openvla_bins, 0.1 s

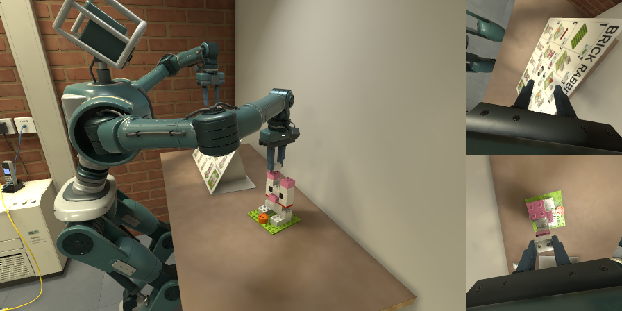R 136 30 809, -1 92 39, -83 21 -52, 31. L -95 -231 1085, 0 92 39, 83 -22 52, 40. Base. Camera 1287, 0 -92 -39

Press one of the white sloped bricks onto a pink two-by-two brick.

128 129 129 128 128 127 47 128 128 128 128 128 128 94 128 128 128
